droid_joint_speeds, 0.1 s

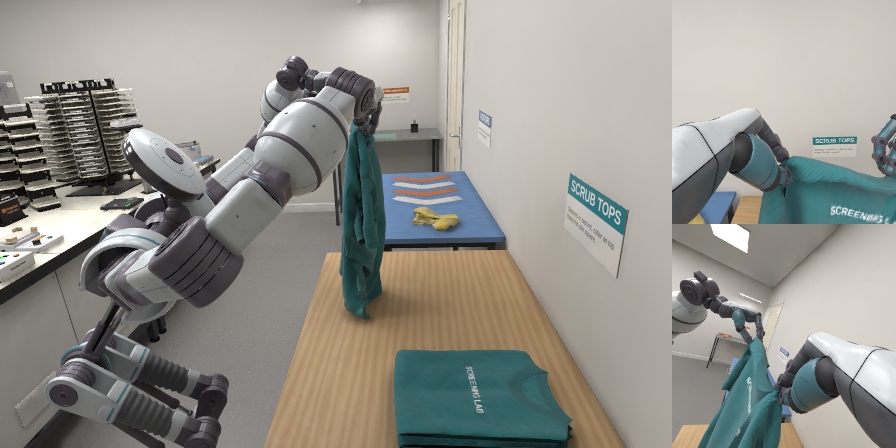R joints -19 128 93 90 140 -50 -8, 719 -99 597, 10 61 -79, 53 64 56, 0, tips 19 51 153, 31 61 154, 8 59 154. L joints 153 50 -65 103 80 -71 70, 727 122 628, 38 -55 -74, -91 -8 -41, 0, tips 20 -45 155, 29 -65 155, 3 -63 155. Torso joints 280. Base. Camera 553 -1234 763, 6 94 -35, 99 -9 -7

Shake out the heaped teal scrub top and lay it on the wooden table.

[0.13, 0.03, -0.23, 0.10, -0.07, 0.11, 0.65, 1.00, 0.000, 0.000, 0.000, 0.000, 0.000, 0.000, 0.000, 0.000, 0.000, 0.04, -0.33, 0.26, -0.10, -0.48, -0.32, -0.14, 1.00, 0.000, 0.000, 0.000, 0.000, 0.000, 0.000, 0.000, 0.000, 0.000, 0.005, 0.000, 0.000, 0.00]
